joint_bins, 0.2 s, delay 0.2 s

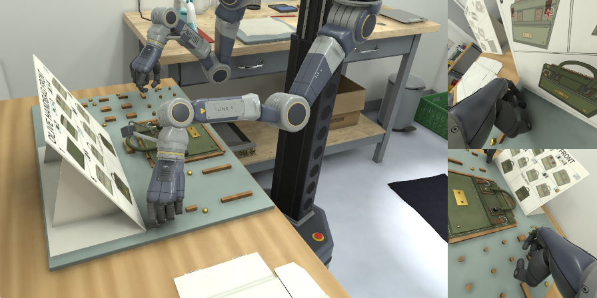R joints 74 17 -52 123 33 -98 -18, 400 -274 73, 0 0 -100, 96 26 0, 11, tips 17 28 106, 18 66 108, 6 43 74, -10 40 66, -22 39 59. L joints -2 54 -22 44 -14 -76 59, 694 174 8, 0 0 -100, -77 -64 0, 14, tips 17 -26 107, 17 -68 108, 7 -43 74, -10 -40 66, -21 -39 60. Torso joints 554. Base. Camera 1077 735 640, -60 -58 -55, -72 70 4

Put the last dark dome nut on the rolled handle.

128 128 128 128 128 128 128 30 128 128 128 128 128 128 128 128 128 128 128 128 128 128 128 128 128 128 128 128 128 128 19 128 128 128 128 130 128 128 128 128 128 128 128 128 128 128 128 128 128 128
